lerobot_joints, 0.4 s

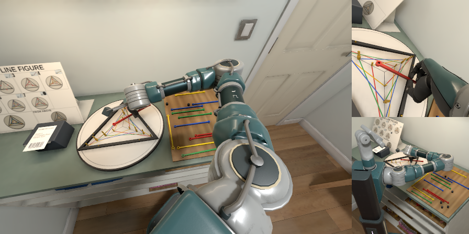R joints 84 60 -92 124 44 -76 81, 521 -177 70, 6 0 -100, 98 -16 6, 0, tips 18 38 106, 19 55 108, 6 44 65, -10 40 59, -21 38 54. Torso joints 624. Base. Head -45 51. Camera 107 -58 519, 44 -44 -78, -71 -71 0
{"j1.pos": 84.3, "j2.pos": 60.2, "j3.pos": -92.0, "j4.pos": 124.4, "j5.pos": 43.6, "j6.pos": -76.1, "j7.pos": 80.5, "grip.pos": 0, "thumb_x.pos": 17.7, "thumb_y.pos": 38.4, "thumb_z.pos": 105.6, "index_x.pos": 19.0, "index_y.pos": 55.1, "index_z.pos": 107.9, "middle_x.pos": 6.2, "middle_y.pos": 43.9, "middle_z.pos": 65.4, "ring_x.pos": -9.6, "ring_y.pos": 39.9, "ring_z.pos": 58.6, "little_x.pos": -20.7, "little_y.pos": 38.4, "little_z.pos": 54.1, "t1.pos": 623.7, "forward.pos": 0.0, "left.pos": 0.0, "turn_left.pos": 0.0, "pan.pos": -44.9, "tilt.pos": 51.1}

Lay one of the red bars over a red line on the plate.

{"j1.pos": 85.0, "j2.pos": 44.7, "j3.pos": -93.2, "j4.pos": 117.0, "j5.pos": 41.7, "j6.pos": -75.3, "j7.pos": 81.8, "grip.pos": 0, "thumb_x.pos": 19.7, "thumb_y.pos": 53.9, "thumb_z.pos": 96.1, "index_x.pos": 21.8, "index_y.pos": 39.7, "index_z.pos": 96.6, "middle_x.pos": 6.2, "middle_y.pos": 43.8, "middle_z.pos": 66.2, "ring_x.pos": -9.7, "ring_y.pos": 40.0, "ring_z.pos": 58.2, "little_x.pos": -20.2, "little_y.pos": 38.4, "little_z.pos": 54.5, "t1.pos": 623.3, "forward.pos": -0.1, "left.pos": 0.1, "turn_left.pos": 0.0, "pan.pos": -44.8, "tilt.pos": 51.1}
